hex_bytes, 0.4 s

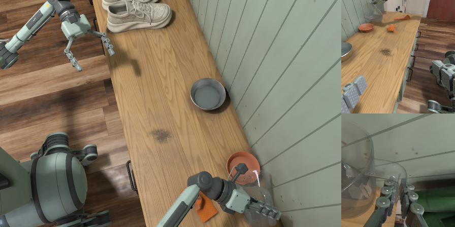R 291 837 38, 88 36 -29, 16 -83 -54, 9. L -257 809 525, 49 46 -74, -77 -18 -62, 116. Camera 1007, 0 92 38, 100 0 0

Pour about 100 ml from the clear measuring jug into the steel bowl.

8B17B776A6A080665CFF8800800800800800800000
